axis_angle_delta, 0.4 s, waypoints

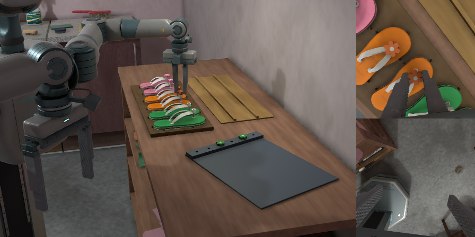R 473 -291 250, 0 0 -100, 0 -100 0, 128. L 154 744 83, 0 0 -100, 98 20 0, 26. Base. Camera 1112 -925 753, -47 80 -38, 87 49 -3

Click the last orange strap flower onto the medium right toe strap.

right position: 0.0 -0.1 0.0
left position: 0.0 -0.2 -1.4; rotation: 0.95 0.25 0.18 0.1; gripper: 0.1
base: 0.0 0.0 0.0
